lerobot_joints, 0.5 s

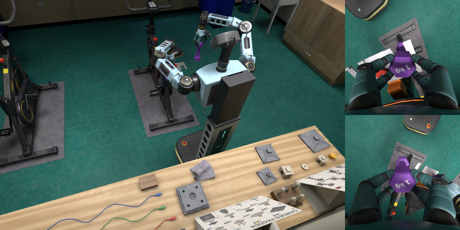R joints 129 23 -117 77 -54 90 118, 518 -123 277, 0 1 -100, -30 96 1, 30, tips 19 -23 130, 19 23 131, -19 23 130, -19 -22 130. L joints 101 23 -112 71 -75 75 102, 570 123 87, 3 -1 -100, 54 84 0, 32, tips 19 25 130, 19 -24 131, -19 -23 131, -19 24 131. Torso joints 641. Base. Camera -734 728 1206, 55 -29 -78, -41 -91 4
{"right_j1.pos": 128.8, "right_j2.pos": 23.3, "right_j3.pos": -117.2, "right_j4.pos": 76.8, "right_j5.pos": -53.6, "right_j6.pos": 89.7, "right_j7.pos": 117.7, "right_grip.pos": 27, "right_thumb_x.pos": 18.5, "right_thumb_y.pos": -23.0, "right_thumb_z.pos": 130.2, "right_index_x.pos": 18.6, "right_index_y.pos": 23.1, "right_index_z.pos": 130.6, "right_middle_x.pos": -18.6, "right_middle_y.pos": 22.7, "right_middle_z.pos": 130.5, "right_ring_x.pos": -18.6, "right_ring_y.pos": -22.4, "right_ring_z.pos": 130.3, "left_j1.pos": 101.2, "left_j2.pos": 22.6, "left_j3.pos": -111.8, "left_j4.pos": 71.1, "left_j5.pos": -74.9, "left_j6.pos": 75.4, "left_j7.pos": 102.4, "left_grip.pos": 29, "left_thumb_x.pos": 18.9, "left_thumb_y.pos": 24.6, "left_thumb_z.pos": 130.2, "left_index_x.pos": 18.6, "left_index_y.pos": -24.1, "left_index_z.pos": 130.7, "left_middle_x.pos": -18.6, "left_middle_y.pos": -23.4, "left_middle_z.pos": 130.5, "left_ring_x.pos": -18.6, "left_ring_y.pos": 23.8, "left_ring_z.pos": 130.6, "t1.pos": 640.6, "forward.pos": 0.0, "left.pos": 0.0, "turn_left.pos": 0.0}

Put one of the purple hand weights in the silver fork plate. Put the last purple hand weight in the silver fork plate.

{"right_j1.pos": 127.2, "right_j2.pos": 23.0, "right_j3.pos": -118.6, "right_j4.pos": 94.0, "right_j5.pos": -57.2, "right_j6.pos": 77.1, "right_j7.pos": 131.5, "right_grip.pos": 14, "right_thumb_x.pos": 18.1, "right_thumb_y.pos": -2.5, "right_thumb_z.pos": 122.8, "right_index_x.pos": 21.6, "right_index_y.pos": -10.9, "right_index_z.pos": 112.7, "right_middle_x.pos": -15.6, "right_middle_y.pos": -10.3, "right_middle_z.pos": 113.5, "right_ring_x.pos": -15.6, "right_ring_y.pos": 9.6, "right_ring_z.pos": 113.3, "left_j1.pos": 104.5, "left_j2.pos": 23.9, "left_j3.pos": -110.4, "left_j4.pos": 72.6, "left_j5.pos": -73.4, "left_j6.pos": 79.0, "left_j7.pos": 102.6, "left_grip.pos": 47, "left_thumb_x.pos": 18.9, "left_thumb_y.pos": 33.2, "left_thumb_z.pos": 130.3, "left_index_x.pos": 18.6, "left_index_y.pos": -34.6, "left_index_z.pos": 130.8, "left_middle_x.pos": -18.6, "left_middle_y.pos": -33.6, "left_middle_z.pos": 130.6, "left_ring_x.pos": -18.6, "left_ring_y.pos": 33.6, "left_ring_z.pos": 130.7, "t1.pos": 640.8, "forward.pos": 0.1, "left.pos": -0.2, "turn_left.pos": 0.0}
